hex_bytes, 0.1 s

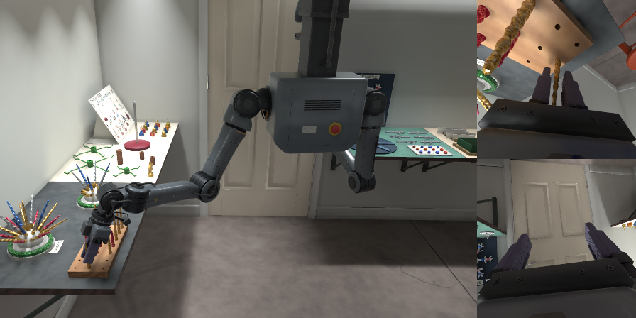R 377 682 1940, -23 63 74, -95 3 -32, 94. L -450 768 1002, -36 91 -22, 52 0 -85, 23. Base. Camera 1594, 1 39 92, 100 -3 0

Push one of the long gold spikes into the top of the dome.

800800800800800800000800800800800800800FFF800800800
